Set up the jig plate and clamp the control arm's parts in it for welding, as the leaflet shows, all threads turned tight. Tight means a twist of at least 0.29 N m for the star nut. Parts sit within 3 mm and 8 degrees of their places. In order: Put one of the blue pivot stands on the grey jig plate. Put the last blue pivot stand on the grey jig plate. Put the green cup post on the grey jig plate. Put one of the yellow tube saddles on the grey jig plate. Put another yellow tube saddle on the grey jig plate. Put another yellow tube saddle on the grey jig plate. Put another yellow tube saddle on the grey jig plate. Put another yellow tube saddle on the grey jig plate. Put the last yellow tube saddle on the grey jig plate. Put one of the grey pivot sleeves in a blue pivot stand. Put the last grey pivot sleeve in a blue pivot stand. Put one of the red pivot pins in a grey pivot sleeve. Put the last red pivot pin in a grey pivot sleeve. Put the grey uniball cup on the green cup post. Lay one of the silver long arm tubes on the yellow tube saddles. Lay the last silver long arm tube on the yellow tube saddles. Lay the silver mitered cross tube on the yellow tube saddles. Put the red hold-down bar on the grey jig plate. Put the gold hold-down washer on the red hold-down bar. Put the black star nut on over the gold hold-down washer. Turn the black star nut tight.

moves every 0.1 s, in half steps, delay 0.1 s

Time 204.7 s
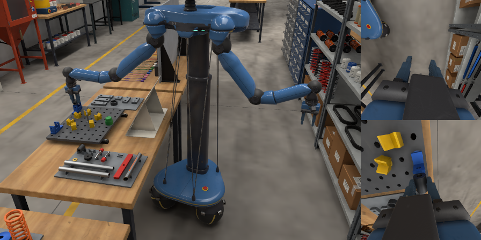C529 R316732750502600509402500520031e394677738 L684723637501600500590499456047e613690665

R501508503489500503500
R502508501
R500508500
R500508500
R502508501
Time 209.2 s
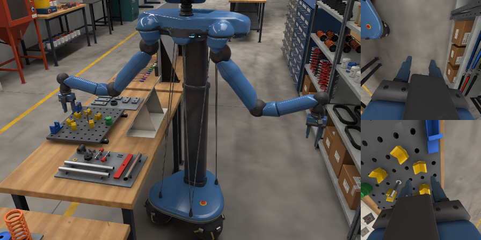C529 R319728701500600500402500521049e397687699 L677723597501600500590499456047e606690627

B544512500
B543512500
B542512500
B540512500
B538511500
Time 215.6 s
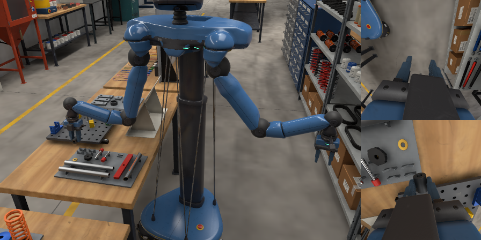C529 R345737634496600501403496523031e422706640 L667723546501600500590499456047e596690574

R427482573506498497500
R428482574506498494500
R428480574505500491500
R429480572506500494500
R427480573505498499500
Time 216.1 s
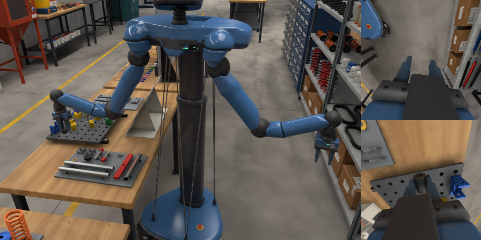C529 R325732654501600506403500522031e401696645 L667723546501600500590499456047e596690574

R427480573505498499500
R428482571505498499500
R434490565506498501500
R444498555
R466506531
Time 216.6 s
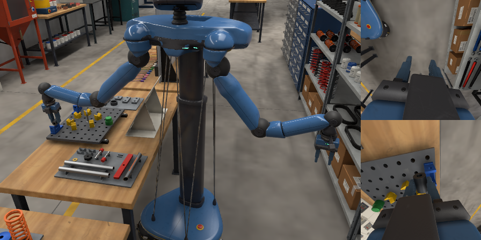C529 R305728673503599511402501521031e381681653 L667723546501600500590499456047e596690574

R486510512502500501500
R496508502
hold
hold
hold
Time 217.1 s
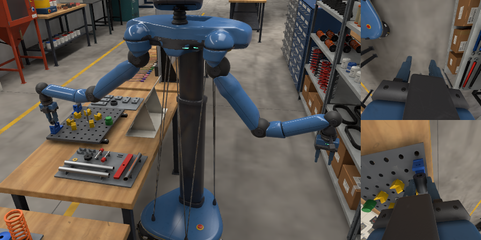C529 R301730678503599512402500521031e377675655 L667723546501600500590499456047e596690574

hold
R501498498
R500498496
R501498494
R500502496
R499506497
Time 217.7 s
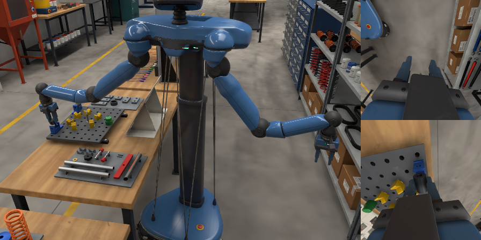C529 R301730677503599512402500521031e377676655 L667723546501600500590499456047e596690574

R499504497
R499502497499500502500
R500500496497500501500
R499500497492500502500
R500502500484500504500
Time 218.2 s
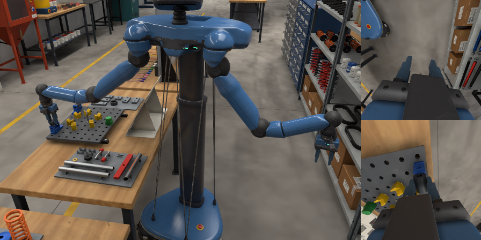C529 R301732676502599510402500521031e378676655 L667723546501600500590499456047e596690574

R502504501479500504500
R502508501
R501508503
R500508500
R500508500
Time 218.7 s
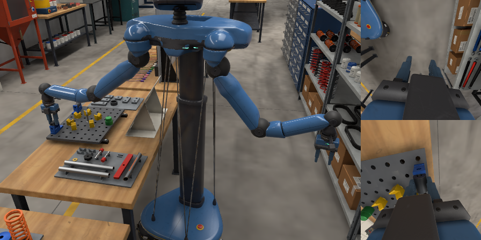C529 R301734677501600500402501521031e378676658 L667723546501600500590499456047e596690574

R500508500
R500508500
R500508500
R500508500499500502500
R501508498
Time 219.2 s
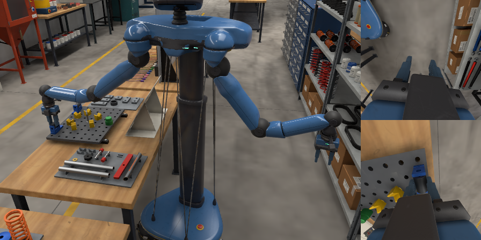C529 R300737677500600500402500521031e378676658 L667723546501600500590499456047e596690574

R503508499
R500508500
R500508500500500500518
hold
R500502500
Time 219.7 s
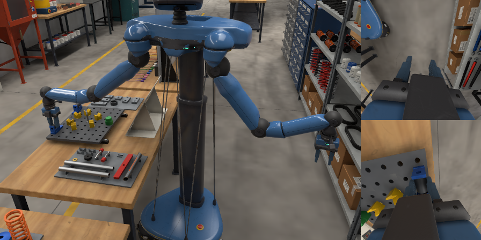C529 R301739677500600500402500521031e378676658 L667723546501600500590499456047e596690574

hold
hold
hold
hold
hold
R503480499
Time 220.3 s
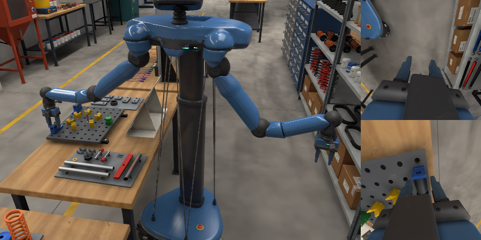C529 R300740677500600500402500521049e378676658 L667723546501600500590499456047e596690574

R504462498
R515458486
R532466470500500500490
R555480451
R574492434
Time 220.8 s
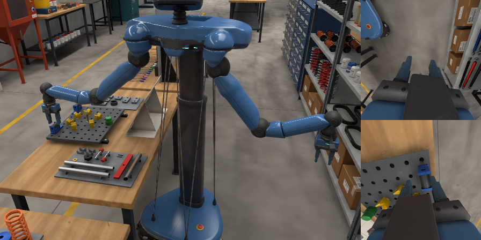C529 R304731673499600500402499521049e382681656 L667723546502600500590498456047e596690574

R582502428
R582506428498502499500
R580508427498502503500
R579508428499502506500
R579508428499502509500
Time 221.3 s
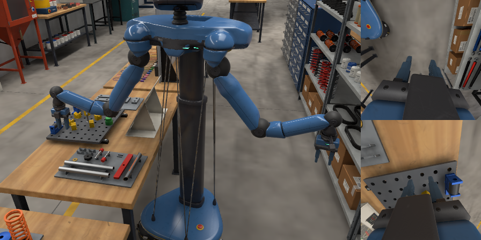C529 R325731654497600500402497521039e402697646 L667723546502600500590498456047e596690574

R578508427499500509500
R580508427498500508500
R580508427
R580508427496502502500
R580508427495502501500
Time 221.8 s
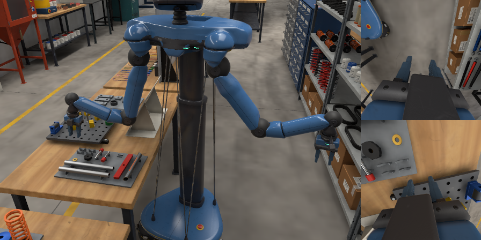C529 R347733635489599499403490522039e426707640 L667723546501600500590499456047e596690574

R580508427
R580508427497500498500
R580508427496500495500
R580508427496500495500
R582510428496500495500
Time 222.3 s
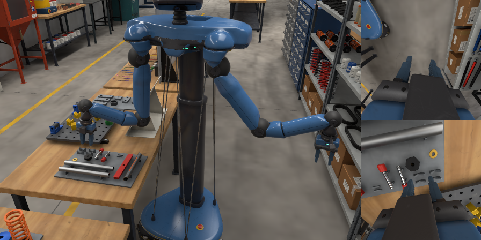C529 R369735615489599496403491523039e444709641 L667723546501600500590499456047e596690574

R581512430497500494500
R571520440501502491500
R555526454503502490500
R532526473503500490500
R511520490502500492500
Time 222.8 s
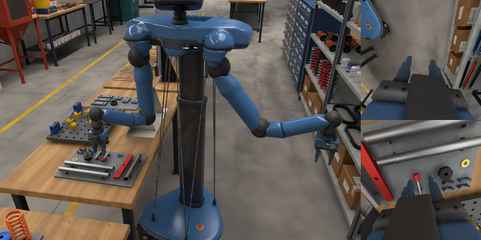C529 R389739598495600497403496524039e451709645 L667723546501600500590499456047e596690574

R501510498
hold
hold
hold
hold
R502514501501500498500
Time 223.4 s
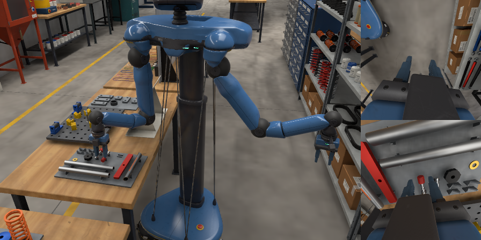C529 R391742597498600498403499524039e451709645 L667723546501600500590499456047e596690574

R503528502504500498500
R503538502
R502540501501500498500
R500530500
R500518500
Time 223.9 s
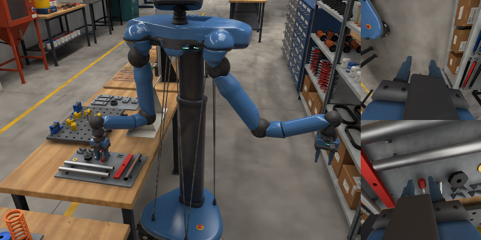C529 R391750597500600500403500524039e452709646 L667723546501600500590499456047e596690574

R500508500
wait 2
R499500502500500500472
hold
R500500500
hold
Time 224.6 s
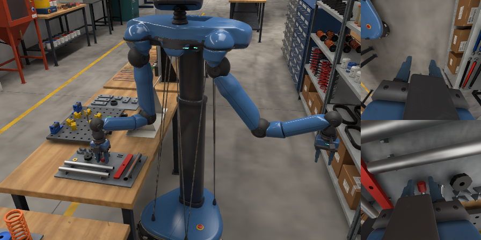C529 R391752597500600500403500525039e452709646 L667723546501600500590499456047e596690574

hold
hold
hold
hold
R499484502
R492468502
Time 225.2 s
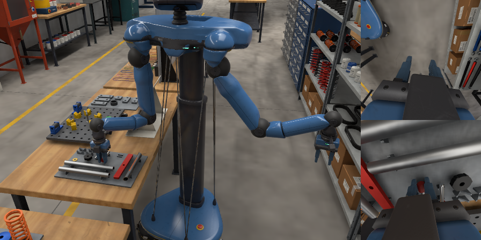C529 R391752597500600500403500524021e452709646 L667723546501600500590499456047e596690574

R463460508500498500500
R433464516
R413476521
R404486525
R399490529
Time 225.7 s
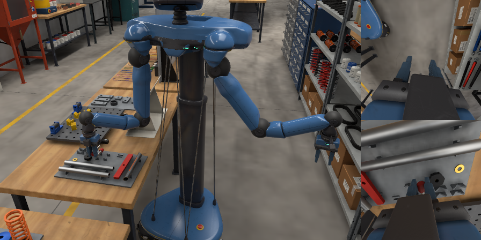C529 R376743601501600500403501524021e443709640 L667723546501600500590499456047e596690574

R400492531
R403492534502498501500
R404492536
R404492541
R405492543
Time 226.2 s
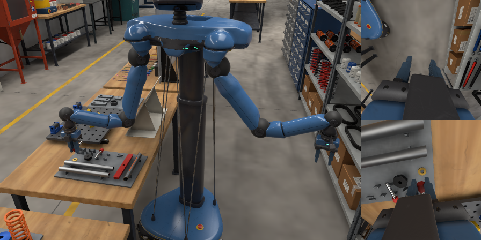C529 R349741610501600500403501523021e423706634 L667723546501600500590499456047e596690574

R408492546499498502500
R409492548
R411492552
R412492555
R415492557
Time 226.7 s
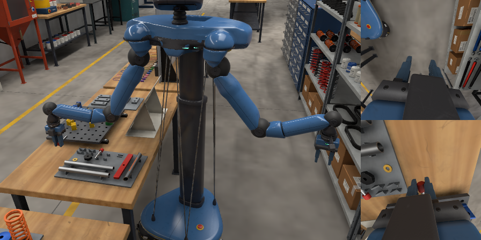C529 R323740624501600499402501522021e402697635 L667723546501600500590499456047e596690574

R416492560502498501500
R417492562
R420494564
R429500558
R442506547
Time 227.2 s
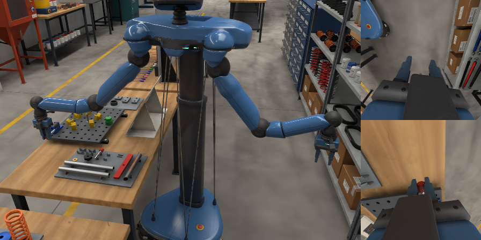C529 R301738641501600500402501521021e382682640 L667723546501600500590499456047e596690574

R465512528
R487514511501498503500
R497510501
hold
hold
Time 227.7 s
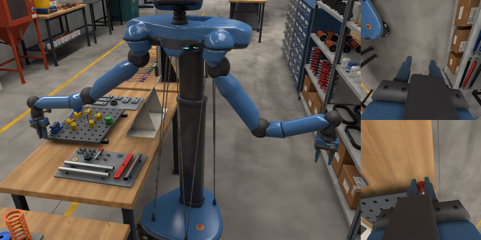C529 R294741646500600500402500520021e374672644 L667723546501600500590499456047e596690574

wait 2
R501500503
R500498507
R501498510
R503498511
R503500511
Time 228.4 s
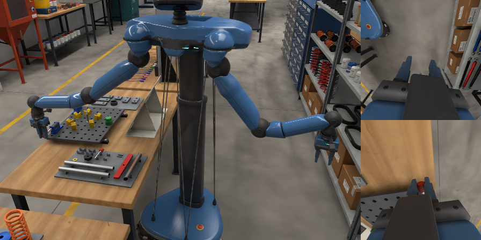C529 R294741647500600500402500520021e374672644 L667723546501600500590499456047e596690574

R503500511
R503498511
R502498513
R501500510
hold
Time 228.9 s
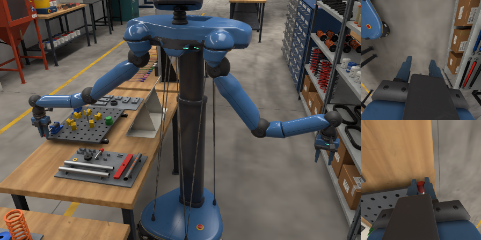C529 R295741650500600500402500520021e374673646 L667723546501600500590499456047e596690574

hold
hold
R502498513
R504498528
R509500540500500500500
R510500546
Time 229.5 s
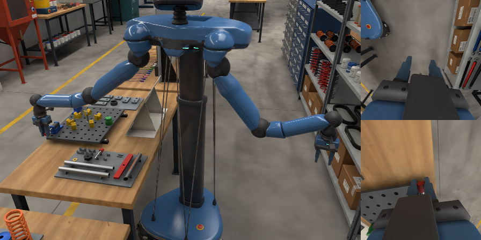C529 R296741653500600500402500521021e375674647 L667723546501600500590499456047e596690574

R510498543
R506498536
R505500526
R503500518
R501498510
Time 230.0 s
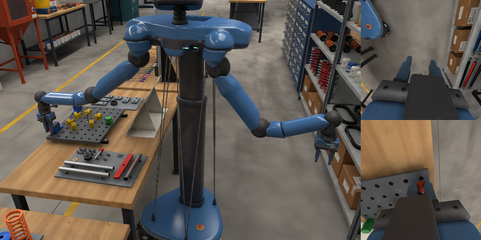C529 R298741664500600500402500521021e377675652 L667723546501600500590499456047e596690574

R501500505500500500518
hold
R499500502
hold
hold
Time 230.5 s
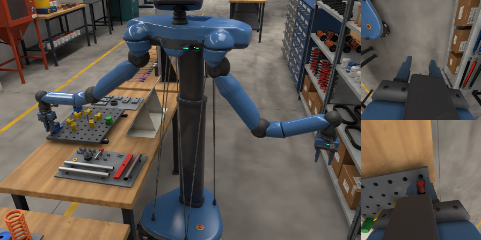C529 R298741665500600500402500521031e377675653 L667723546501600500590499456047e596690574

hold
hold
hold
R501478498
R501456494
R500448477
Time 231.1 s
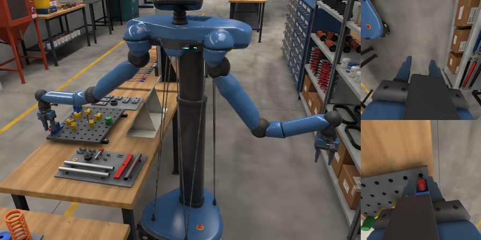C529 R298738665500600500402500521039e377675653 L667723546501600500590499456047e596690574

R498454452500502500500
R497468422500504500500
R498480401
R497488403501502498500
R497490419500504500500
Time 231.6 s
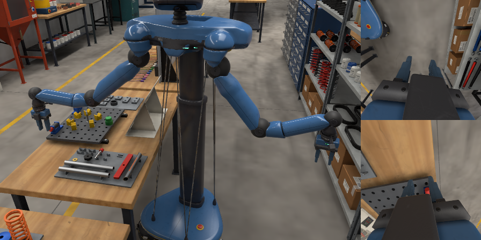C529 R298728646500600500403500522039e377677645 L667723546501600500590499456047e596690574

R498494445
R499496469
R500498488
R499498497
hold
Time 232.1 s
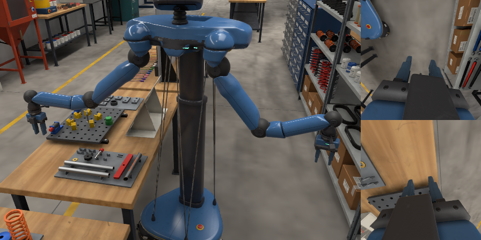C529 R297727636500600500403500524039e377677639 L667723546501600500590499456047e596690574

hold
hold
B496499501
B488497502
B478495504
B470494506
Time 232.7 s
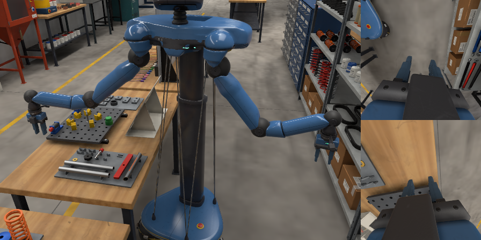C529 R298727637500600501403500524039e377676641 L668724549502600500590499456047e596690576

B462492507
B456491508
B450489510
B444488511
B440487511
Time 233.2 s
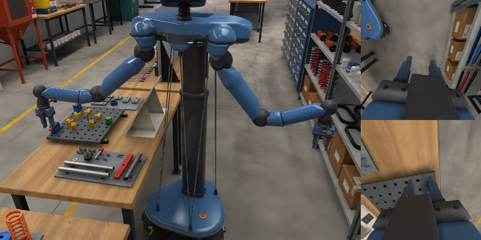C529 R304727655500600500402500520039e383676659 L677724579501600500591499459047e604690601

B436486512
B434485513
B433485513
B433486513
B435486513
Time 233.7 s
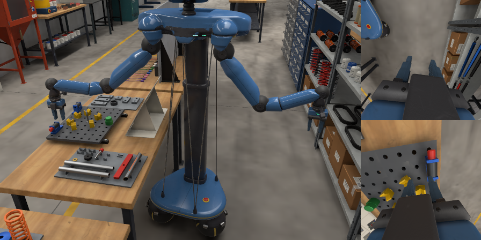C529 R311727682500600500401500516039e390676688 L688723623501600500593499464047e613690641

B437486512
B441487511
B445488510
B451489510
B457491508
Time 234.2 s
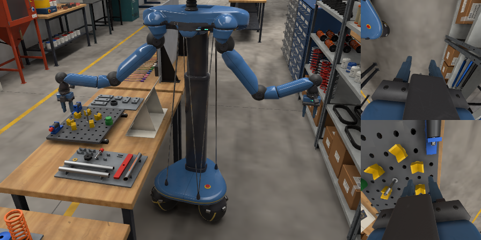C529 R317727706500600500401500512039e395676717 L696723664501600500595499468047e621690679

B464493507
B472494505
B481496504
B490498502
hold
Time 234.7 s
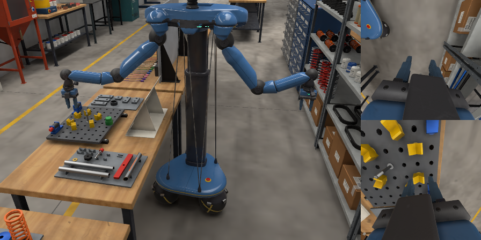C529 R320727718500600500400500509039e398676732 L699723684501600499595498470047e624690700

hold
hold
hold
hold
R514500485
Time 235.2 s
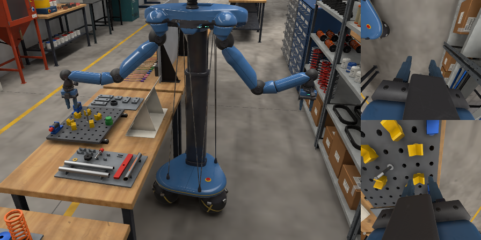C529 R320727717500600500400500509039e398676733 L699723684501600500595499470047e624690701

R528504461500502500500
R544508433500504500500
R557508415500504500500
R563508409500504500500
R565508410500504500500
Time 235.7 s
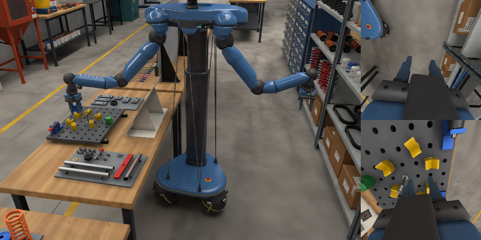C529 R330729702499600500401499512039e405682727 L699723684502600500595499470047e624690701

R565510410498504499500
R563510409498504499500
R564510408501504498500
R564508408501504498500
R564508408498504499500
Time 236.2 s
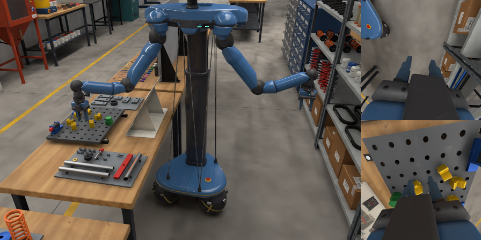C529 R348731676500600500401500516039e415688717 L699723684502600500595499470047e624690701

R564510408498504499500
R563508409500504500500
R563508409500504500500
R563508409498504499500
R563508409498504499500
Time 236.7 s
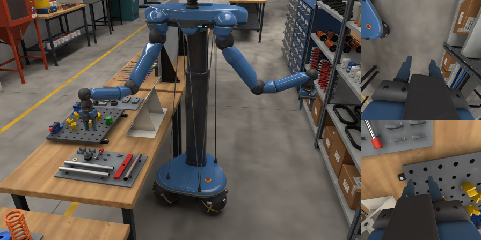C529 R366734651500600500402500520039e423688706 L699723684501600500595499470047e624690701

R564508408498504499500
R562512411498504499500
R555520419500504500500
R546526434
R527526462
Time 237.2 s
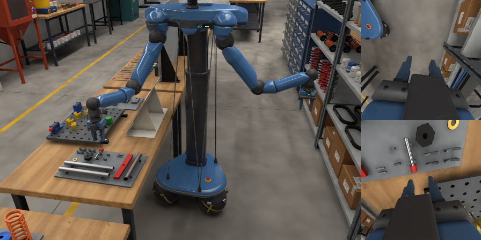C529 R383738627500600501403500524039e428682693 L699723684501600500595499470047e624690701

R508522486497500501500
R501512498
hold
hold
hold
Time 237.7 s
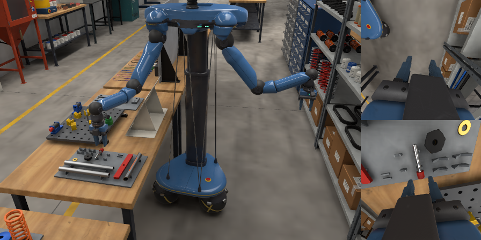C529 R385742624500600500403500524039e429680690 L699723684501600500595499470047e624690701

hold
R500514500
R498528499
R497538501500502500500
R497540501
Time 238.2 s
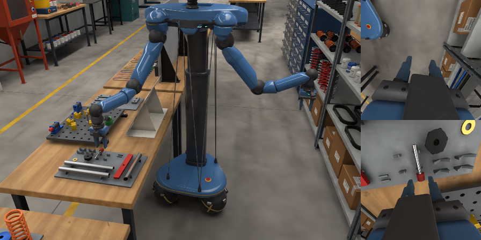C529 R385746624500600500403500524039e429680690 L699723684501600500595499470047e624690701

R500532500
R500518500500500500500
hold
hold
R500500500500500500472
R500500500
